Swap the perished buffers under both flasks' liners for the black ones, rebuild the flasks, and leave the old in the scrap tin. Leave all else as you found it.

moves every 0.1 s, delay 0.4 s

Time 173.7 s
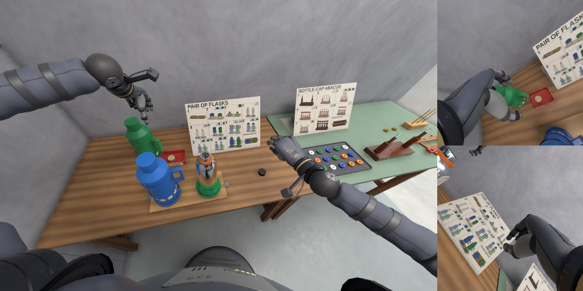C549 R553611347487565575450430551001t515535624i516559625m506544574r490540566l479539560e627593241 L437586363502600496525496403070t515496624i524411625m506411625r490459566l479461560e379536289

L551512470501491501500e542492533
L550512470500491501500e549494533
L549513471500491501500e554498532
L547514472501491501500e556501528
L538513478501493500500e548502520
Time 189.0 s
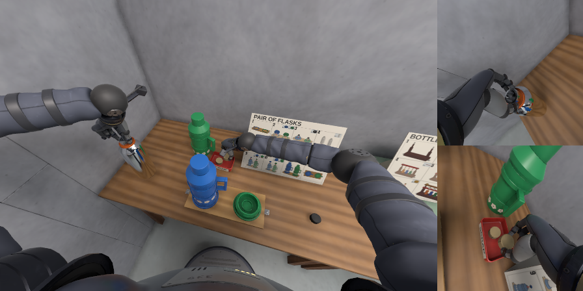C549 R511654366500600499449501586019t517523625i515570625m506545563r490543556l478542551e588581302 L413596344500600500589500454033t515477624i524432625m506427626r490457556l478458551e374537282

R499507500
R499514500
R500520500
R500524500
R500522500e492509498
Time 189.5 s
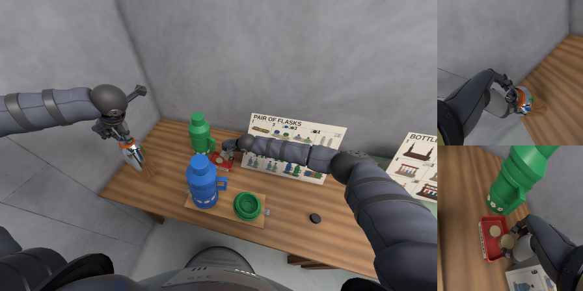C549 R512655367500600499450501586019t517523625i515570625m506545563r490543556l478542551e588582302 L413596344500600500589500454033t515477624i524432625m506427626r490457556l478458551e374537282

R500517499e494506498
R501510500e496505499
R501506499t500515496e499504499
R500502500e499501500
hold
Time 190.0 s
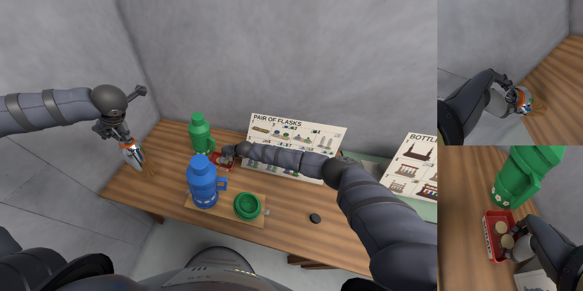C549 R511666367500600499450501586019t517523625i515570625m506545563r490543556l478542551e584587301 L413596344500600500589500454033t515477624i524432625m506427626r490457556l478458551e374537282

hold
hold
hold
hold
hold
hold
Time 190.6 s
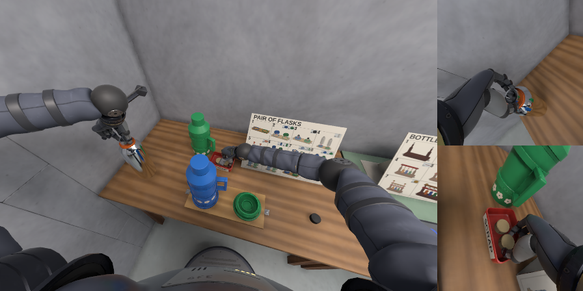C549 R511668367500600499450501586019t516524624i515570625m506545563r490543556l478542551e583589301 L413597344500600500589500454033t515477624i524432625m506427626r490457556l478458551e374537282

Rt500507499i501493499
Rt501500500i500499500
Rt500499500i500501500
R500498499t500498500i500503500
R500493499t500497500i500503500
R501486499t500492500i500507500m500499503r500499502l500499501
R505478496500501500500t499492500m500500506r500497503l500500503
R510473492t499495500m500500506r500498506l501498504
R518471484500502500500i500502500m500500506r500499504l501498506
R526473476500503500500m500499505e537486487
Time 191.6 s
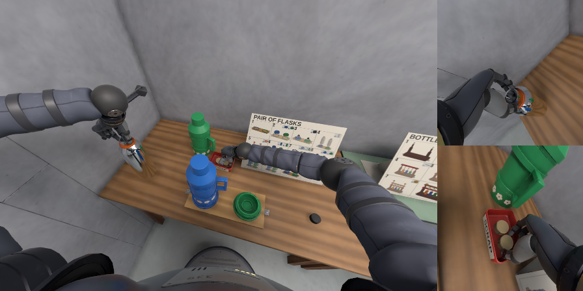C549 R511666367500600500450500586025t516520625i515574626m506545563r490543556l478542551e583588301 L413597344500600500589500454033t515477624i524432625m506427626r490457556l478458551e374537282

R531480470500503501500r500500502l500499504e540488481
R532488468500503500500m500500502r500500502l500500502e537492477
R526495472499503500500r500500502e529496479
R518500480499502500500r500500502e519498485
R509502489r500500502
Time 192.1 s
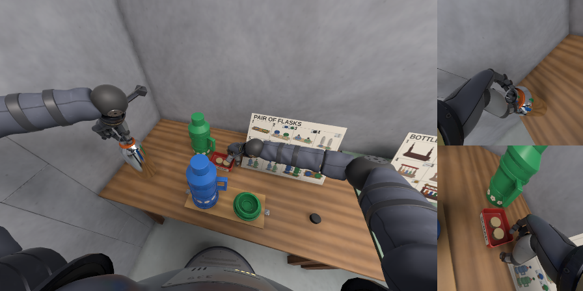C549 R520652359500600500453500588033t515513625i515580626m506543573r490540562l479539558e596582298 L413596344500600500589500454033t515477624i524432625m506427626r490457556l478458551e374537282

Rr500500502
hold
hold
B500500499
B498500492
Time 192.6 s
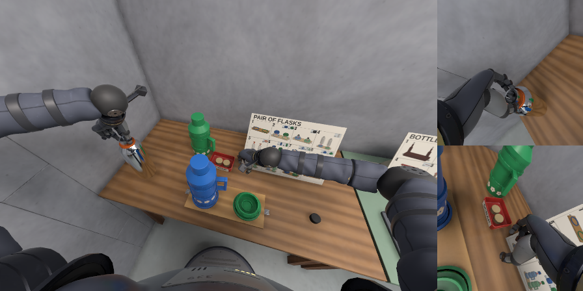C549 R530651348500600500456500590034t515513625i515580626m506544574r490540565l478539560e610580288 L413596344500600500589500454033t515477624i524432625m506427626r490457556l478458551e374537282

B493500478
R502500499 B488500461
L503497498 B485501447
R503499498 B482501437
R502500499500501500500 L503498500 B480501432
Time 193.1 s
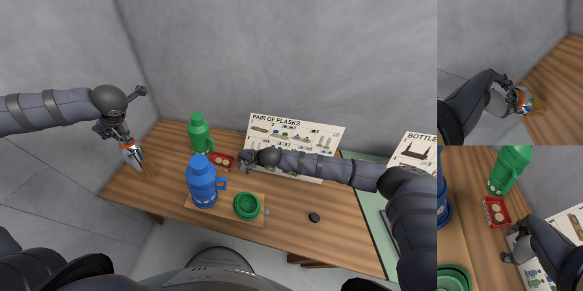C549 R530651348500600500456500590034t515513625i515580626m506544574r490540566l478539560e609580289 L413597344500600500589500454033t515477624i524432625m506427626r490457556l478458551e374537281

B479501430
R499499499 B480501431
B482501437
B484501447
B488501460
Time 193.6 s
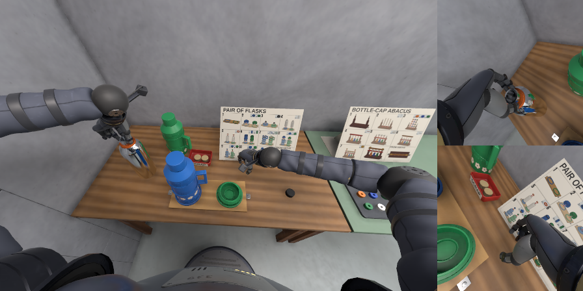C549 R531651348500600499457501590034t515513625i515580626m506544574r490540566l478539560e607580292 L414596344500600500589500454033t515477624i524432625m506427626r490457556l478458551e372537280

L498499500 B493500475
R498500501
R497500501 L497500500
hold
hold
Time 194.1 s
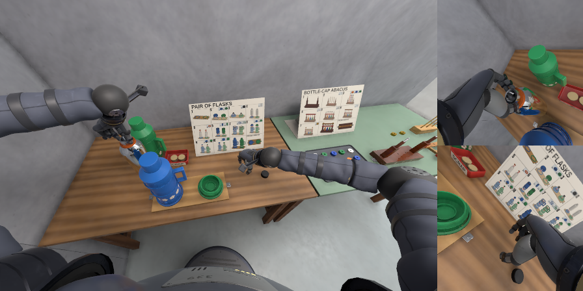C549 R531651348500600500457500590034t515513625i515580626m506544574r490540566l478539560e609580290 L414596344499600500589500454033t515477624i524432625m506427626r490457556l478458551e373537282

hold
hold
hold
hold
hold
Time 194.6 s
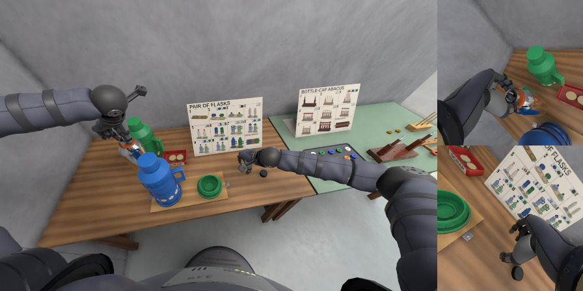C549 R530651348500600500457501590034t515513625i515580626m506544574r490540566l478539560e610580288 L413596344500600500589500454033t515477624i524432625m506427626r490457556l478458551e374537282

hold
Lm500522490
R500499499
R500494500
R501488501
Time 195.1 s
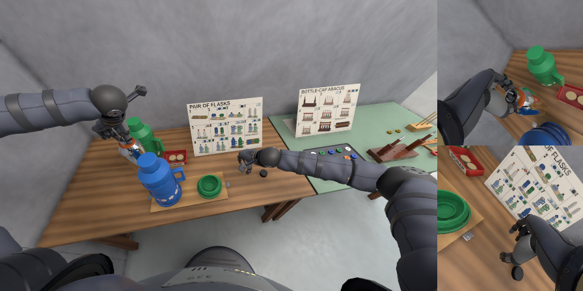C549 R530651348500600500457500590034t515513625i515580626m506544574r490540566l478539560e610580288 L413596344500600500589500454033t515477624i524432625m506427626r490457556l478458551e374537282

R505484503
R510485505
R519494511500501500500
R527505516500502500500
R535515518
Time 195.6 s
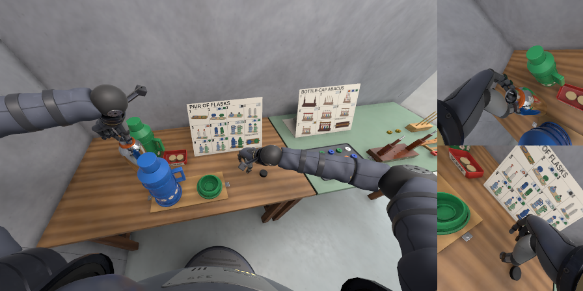C549 R531647348500600500457500590034t515513625i515580626m506544574r490540566l478539560e610579289 L413596344500600500589500454033t515477624i524432625m506427626r490457556l478458551e374537282

R540521515500502500500
R542522504e513499486
R539521493500502500500e515500482
R530517486e514501482
R519512485
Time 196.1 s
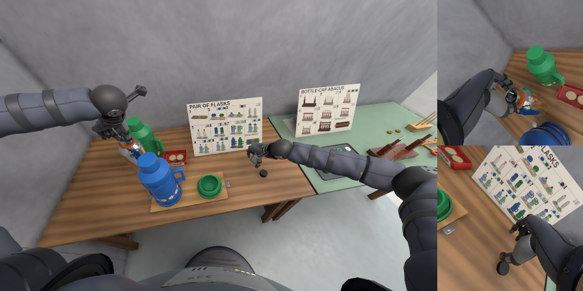C549 R544649355500600499459501591034t515513625i515580626m506544574r490540566l478539560e614576286 L413596344500600500589500454033t515477624i524432625m506427626r490457556l478458551e374537282

R509505491
hold
R500500500
hold
R500501499
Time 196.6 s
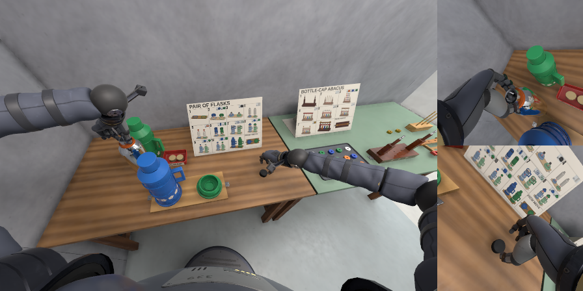C549 R560658351500600499461501592034t515513625i515580626m506544574r490540566l478539560e621576278 L413596344500600500589500454033t515477624i524432625m506427626r490457556l478458551e374537282

R500506499
R500511500501501500500
R501517500
R500520499
R500518500
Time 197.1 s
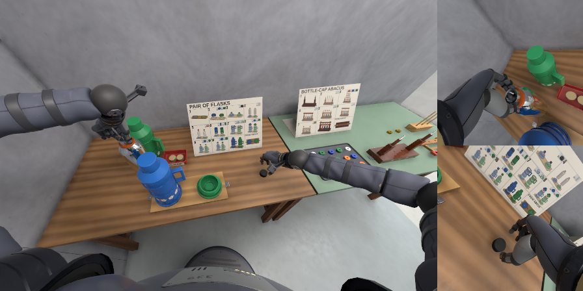C549 R560658351500600499461501592034t515513625i515580626m506544574r490540566l478539560e621576277 L413596344500600500589500454033t515477624i524432625m506427626r490457556l478458551e374537282

R500513500
R500508499
R500505499
hold
hold
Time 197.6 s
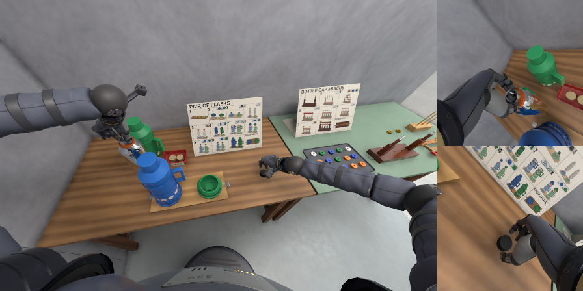C549 R560667351500600500462500592034t515513625i515580626m506544574r490540566l478539560e619581277 L413596344500600500589500454033t515477624i524432625m506427626r490457556l478458551e374537282

hold
Rt500508500i500491500
Rt500512500i500488500
R500500500500499500500t500502500i500498500
Rt500507499i501494499m500500499r500500499l501500499
Rt501512497i502488497m500500497r500500497l501500497
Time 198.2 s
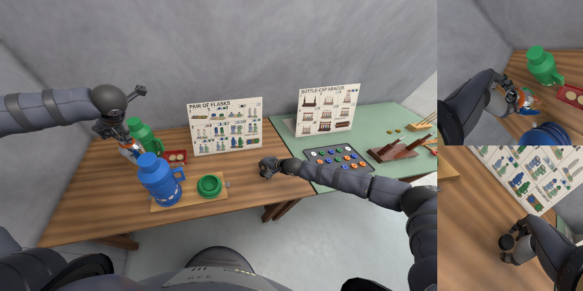C549 R560669351500600500462500592033t515514625i515580626m506544574r490540566l478539560e618582277 L413596344500600500589500454033t515477624i524432625m506427626r490457556l478458551e374537282

Rt501516497i502485497
Rm500500497r500500497l501500497
R500498499i501486497m500500497r500500497
R499492499m500500497r500500497l500500498
R498483500m500500497r500500497l500500498
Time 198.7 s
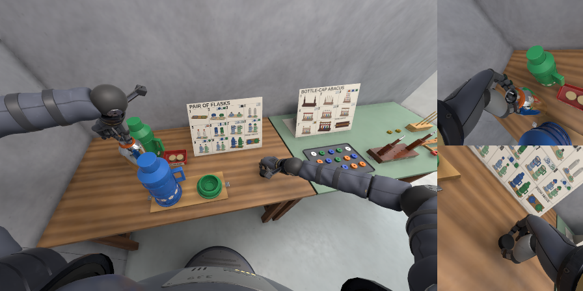C549 R560669351500600500461500592019t515523624i516570625m506544572r490540564l479539558e618582277 L413596344500600500589500454033t515477624i524432625m506427626r490457556l478458551e374537282

R491472501
R480465501m500500497r500501497l500501498e501486507
R466466498e494491513
R454473494m500500497l500501498e487499517
R446484490m500501498r499501499e479508520
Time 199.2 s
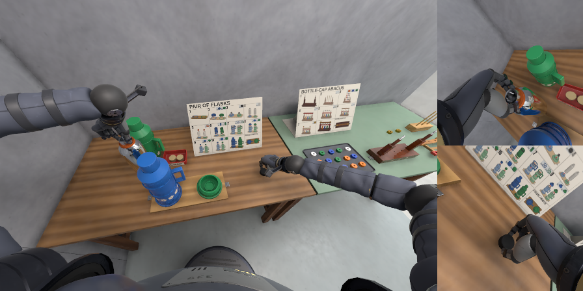C549 R559664351500600500461500592018t515523624i515570625m507544567r490540560l479539554e619581277 L413596344500600500589500454033t515477624i524432625m506427626r490457556l478458551e374537282

R442493487e473515521
R440499483e469518521
R440500481r500501499l500501499e465518521
R441499479500499500500
R442499479
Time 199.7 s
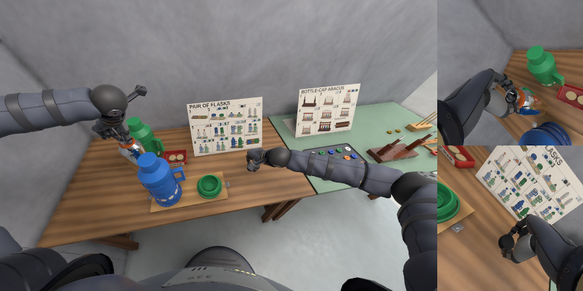C549 R534651347500600500461500592019t515523624i515570625m507545563r490541557l478541551e611581286 L413596344500600500589500454033t515477624i524432625m506427626r490457556l478458551e374537282

R444500479
R448501480e458514513
R460501484e466509510
R473502489e476507505 Li497517494
R486502494
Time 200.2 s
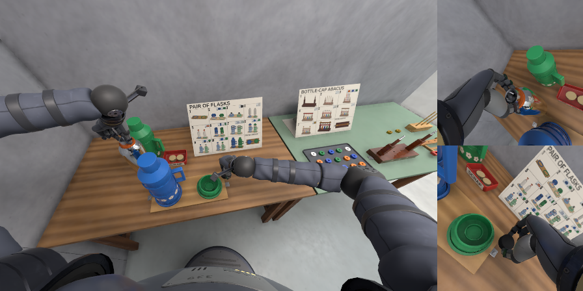C549 R504651338500600500460500592019t515523624i515570625m507545563r490542556l478542551e595589295 L413596344500600500589500454033t515477624i524432625m506427626r490457556l478458551e374537282

hold
hold
hold
hold
hold
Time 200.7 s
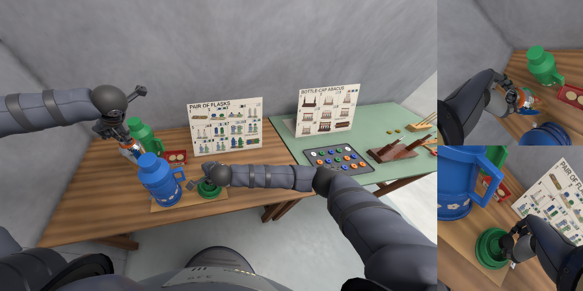C549 R488652332501600500460500592019t515523624i515570625m507545563r490542556l478542551e579594299 L413597344500600500589500454033t515477624i524432625m506427626r490457556l478458551e374537282

R501505500
R501512500
R501518500
R500521500
R500519500
R501515500
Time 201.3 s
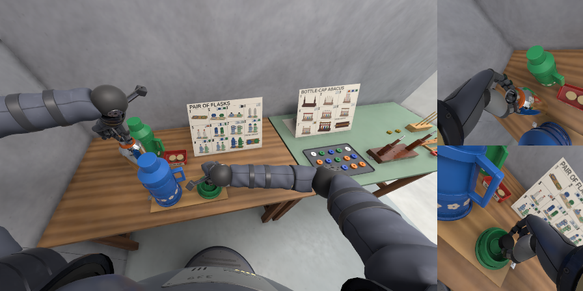C549 R489652332500600500460500592019t515523624i515570625m507545563r490542556l478542551e579595299 L413597344500600500589500454033t515477624i524432625m506427626r490457556l478458551e374537282

R501510500
R500508499
R500506499
R500504500e500499501
hold
